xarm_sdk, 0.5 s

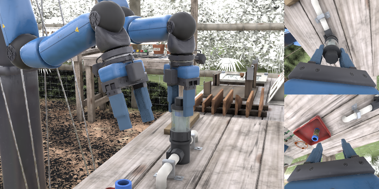R 561 -316 187, 33 -7 -94, 21 98 0, 62. L 564 -67 150, 0 0 -100, 88 -47 0, 51. Base. Camera 913 -959 402, -45 87 -21, 89 46 -1
right.set_servo_cartesian([561.2, -316.0, 187.1, -180.0, 20.0, 168.2])
right.set_gripper_position(565)
left.set_servo_cartesian([563.8, -67.0, 150.1, 179.9, 0.0, 62.0])
left.set_gripper_position(462)
base.move(0.0, 0.0, 0.0)

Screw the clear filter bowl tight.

right.set_servo_cartesian([561.5, -316.2, 186.7, -180.0, 20.0, 168.2])
left.set_servo_cartesian([564.0, -67.1, 149.7, 179.9, 0.0, 3.8])
left.set_gripper_position(332)
base.move(0.1, -0.2, 0.0)
